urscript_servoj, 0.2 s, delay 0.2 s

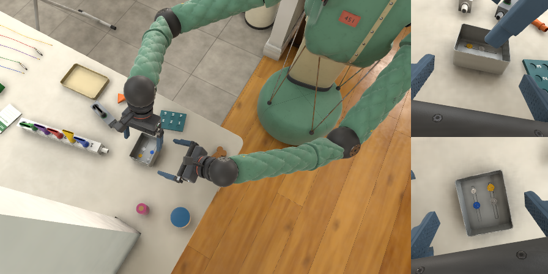R joints 47 60 -25 99 -117 96 21, 818 -568 101, 38 -1 -93, -2 -100 0, 110. L joints 58 -13 -47 64 -104 60 -42, 831 -469 70, -2 -91 -42, -100 2 0, 110. Torso joints 487. Camera 1034 -249 937, -34 -14 -93, -36 93 -1
servoj([0.8183, 1.0433, -0.4394, 1.7268, -2.0494, 1.6808, 0.3680]) # right
rq_move(0) # right
servoj([1.0155, -0.2321, -0.8186, 1.1242, -1.8175, 1.0391, -0.7243]) # left
rq_move(0) # left
set_torso([0.487])

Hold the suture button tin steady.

servoj([0.8191, 1.0423, -0.4397, 1.7263, -2.0502, 1.6803, 0.3685]) # right
servoj([1.0041, -0.2431, -0.8292, 1.0994, -1.8192, 1.0177, -0.7446]) # left
